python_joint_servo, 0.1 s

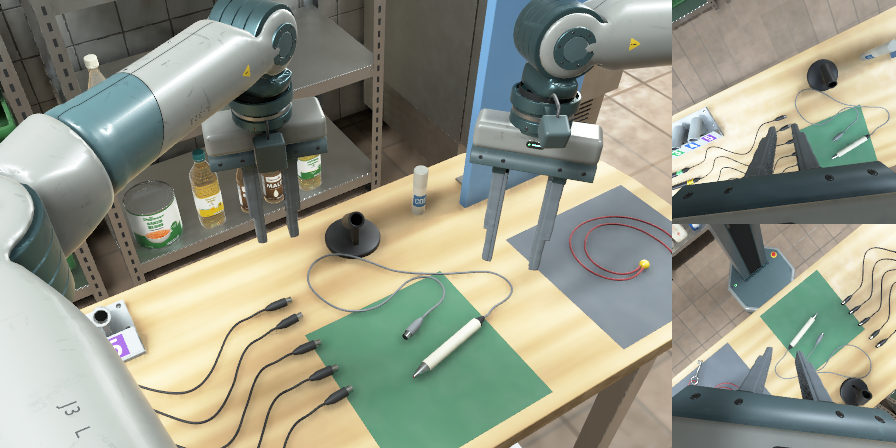R joints 88 48 -88 116 -80 86 -65, 507 -198 137, -14 15 -98, 74 67 -1, 42. L joints 92 13 -92 75 -88 90 -135, 686 25 143, -1 0 -100, -28 -96 0, 28. Torso joints 739. Camera 134 241 718, 63 -34 -70, -50 -87 -3
right.servo_j([1.544, 0.834, -1.539, 2.021, -1.395, 1.503, -1.127])
right.gripper.move(0.042)
left.servo_j([1.604, 0.233, -1.599, 1.309, -1.529, 1.564, -2.348])
left.gripper.move(0.028)
torso.move(0.739)

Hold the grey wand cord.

right.servo_j([1.439, 0.815, -1.549, 2.030, -1.475, 1.332, -0.800])
left.servo_j([1.533, 0.143, -1.626, 1.179, -1.581, 1.499, -2.491])
